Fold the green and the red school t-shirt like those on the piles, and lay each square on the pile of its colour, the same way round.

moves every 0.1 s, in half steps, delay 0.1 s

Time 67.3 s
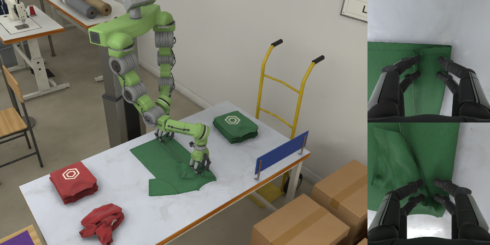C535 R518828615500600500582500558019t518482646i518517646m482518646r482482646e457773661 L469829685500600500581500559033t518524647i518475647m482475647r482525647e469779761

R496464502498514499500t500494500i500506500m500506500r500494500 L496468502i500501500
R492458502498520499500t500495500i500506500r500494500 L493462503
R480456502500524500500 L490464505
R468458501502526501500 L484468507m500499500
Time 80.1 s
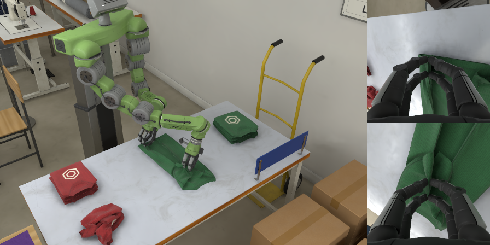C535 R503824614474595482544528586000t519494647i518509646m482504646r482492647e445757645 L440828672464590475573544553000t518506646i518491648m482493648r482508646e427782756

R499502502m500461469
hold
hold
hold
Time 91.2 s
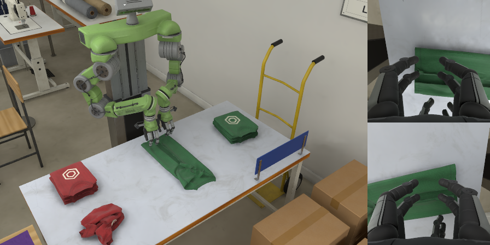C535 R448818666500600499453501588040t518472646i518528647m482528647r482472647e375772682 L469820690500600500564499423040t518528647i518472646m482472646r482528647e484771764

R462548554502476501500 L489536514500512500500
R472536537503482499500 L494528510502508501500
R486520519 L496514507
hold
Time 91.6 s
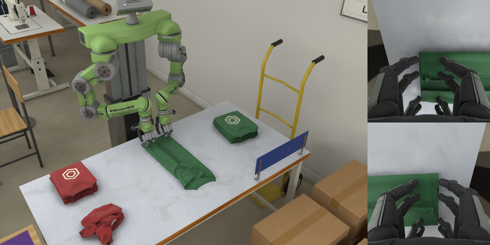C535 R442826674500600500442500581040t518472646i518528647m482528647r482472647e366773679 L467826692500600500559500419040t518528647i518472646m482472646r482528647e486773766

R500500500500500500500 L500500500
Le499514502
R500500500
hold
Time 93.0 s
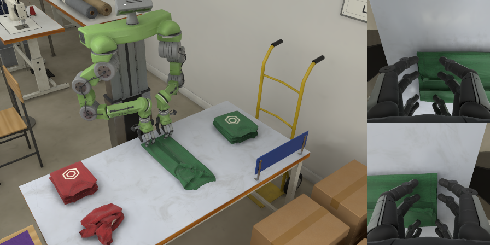C535 R442826674500600500442500581040t518472646i518528647m482528647r482472647e366774679 L470824689499600498559499419040t518528647i518472646m482472646r482528647e484773765

L541456431490492508500
L545460420490490508500
L548472416489490507500
L546484411489490507500
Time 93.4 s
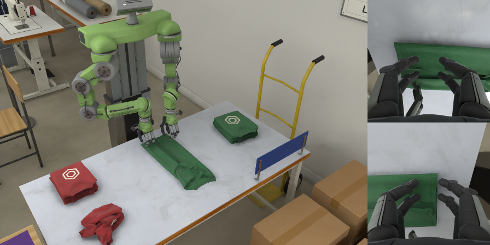C535 R442826674501600500442501581040t518472646i518528647m482528647r482472647e366774679 L478816673493599491564498424040t518528647i518472646m482472646r482528647e477775752

L544494407490488508500
L539498407489488510500
L535500406489490510500
L532498404490490508500
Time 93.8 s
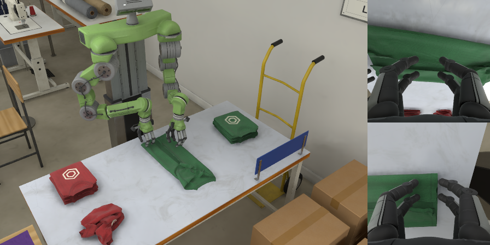C535 R442826674500600500442500581040t518472646i518528647m482528647r482472647e366774679 L487815653487598483570497429040t518528647i518472646m482472646r482528647e478778734

L528498402490488508500
L525500403490488508500
L523500403489490510500
L523500403489488510500
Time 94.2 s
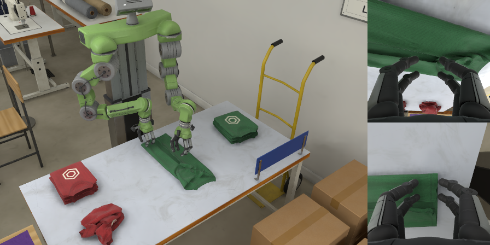C535 R442826674500600500442500581040t518472646i518528647m482528647r482472647e366774679 L493815632482595476576498435040t518528647i518472646m482472646r482528647e484778717

L524502404489488510500
L522514408490490508500
L520528418492494505500
L512542451
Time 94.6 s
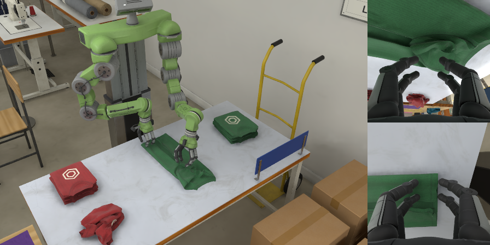C535 R442826674500600500442500581040t518472646i518528647m482528647r482472647e366774679 L498818612478593470580500440040t518528647i518472646m482472646r482528647e489776702

L502544485
L496530502
hold
L498502503
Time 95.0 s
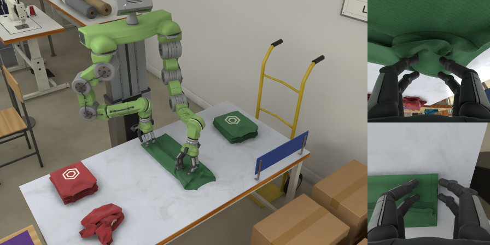C535 R442826674500600500442500581040t518472646i518528647m482528647r482472647e366774679 L499824610478593469580499440040t518528647i518472646m482472646r482528647e489777702

hold
L501500503
L506500509
L511500516
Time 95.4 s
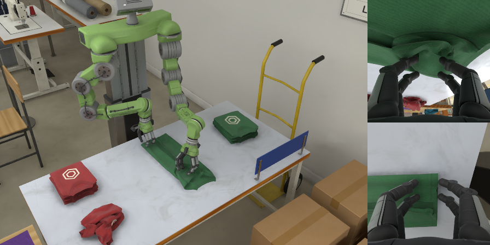C535 R442826674500600500442500581040t518472646i518528647m482528647r482472647e366774679 L499824610478593469580499440040t518528647i518472646m482472646r482528647e489777702

L512500522500498500500
L512498522
L513500520
L514500518
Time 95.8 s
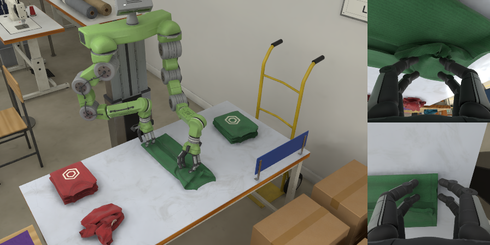C535 R442826674500600500442500581040t518472646i518528647m482528647r482472647e366774679 L502825614479593469581499441040t518528647i518472646m482472646r482528647e489778705

L513500520
L513500520
L513500520
L512500522502500501500
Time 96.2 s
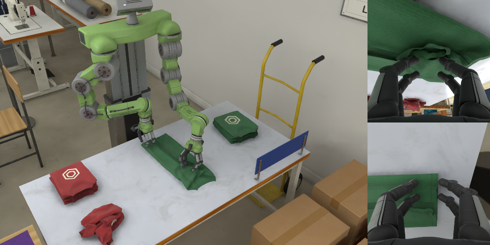C535 R442826674500600500442500581040t518472646i518528647m482528647r482472647e366774679 L505825618479593469581499441040t518528647i518472646m482472646r482528647e489779708

L512500522
L513500517
L507500511
hold
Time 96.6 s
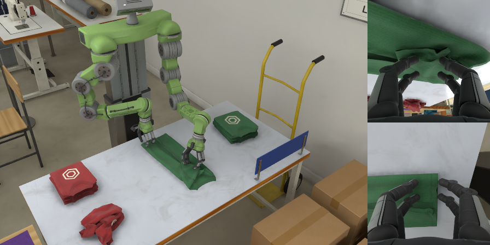C535 R442826674500600500442500581040t518472646i518528647m482528647r482472647e366774679 L507825621478593469581500441040t518528647i518472646m482472646r482528647e490779710

hold
hold
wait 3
L501480506503502495500
L499462513507506493500
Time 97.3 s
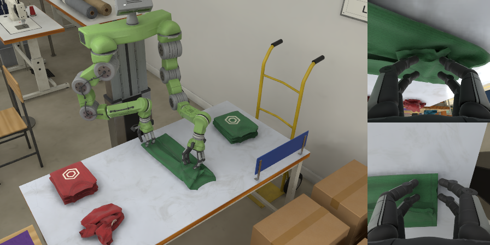C535 R442826674500600500442500581040t518472646i518528647m482528647r482472647e366774679 L508824622479593470580499441040t518528647i518472646m482472646r482528647e490779710

L486458538510510487500
L474468564513514487500
L465478582513514487500
L459486588512512489500
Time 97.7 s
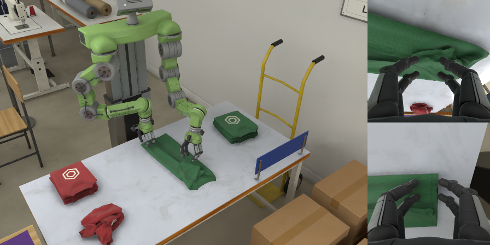C535 R442826674500600500442500581040t518472646i518528647m482528647r482472647e366774679 L503817633486597479575497434040t518528647i518472646m482472646r482528647e486778715

L457492588511510490500
L453494586511510493500
L451496585511510493500
L451498585510508492500
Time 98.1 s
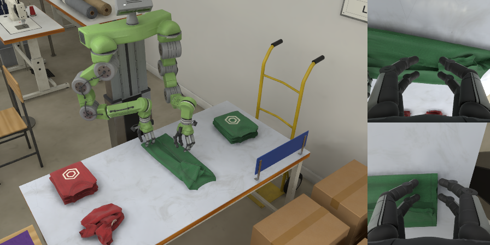C535 R442826674500600500442500581040t518472646i518528647m482528647r482472647e366774679 L494815652491599487570497429040t518528647i518472646m482472646r482528647e480777730

L450500584510508492500
L446502582509510494500
L446504582508508495500
L446508582507508497500
